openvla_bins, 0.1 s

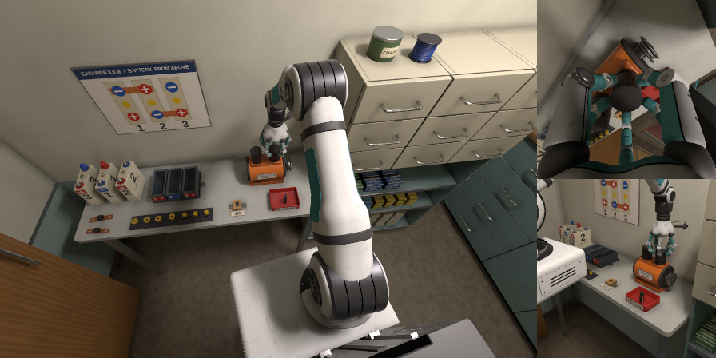R 27 -132 1039, 0 57 82, -2 82 -57, 55, tips 0 -36 146, 34 -11 147, 21 29 147, -21 29 146, -34 -11 147. Camera 1777, 0 -57 -82

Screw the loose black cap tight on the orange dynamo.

128 128 128 128 128 128 89 128 128 128 128 128 128 128 128 128 128 128 128 128 128 128
